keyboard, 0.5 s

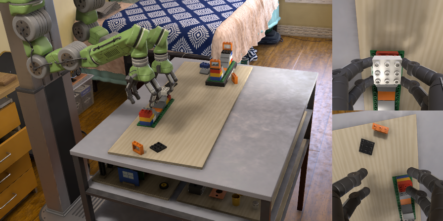R -136 742 1448, 0 100 0, -87 0 49, 66, tips 19 -41 147, 18 41 147, -18 40 146, -18 -41 146. L -71 849 1750, 0 100 0, 94 0 -35, 40, tips 19 27 146, 18 -29 146, -18 -29 146, -18 28 146. Base. Camera 923, -3 48 88, 100 7 0

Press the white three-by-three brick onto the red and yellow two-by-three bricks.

L> f13 s1 x15
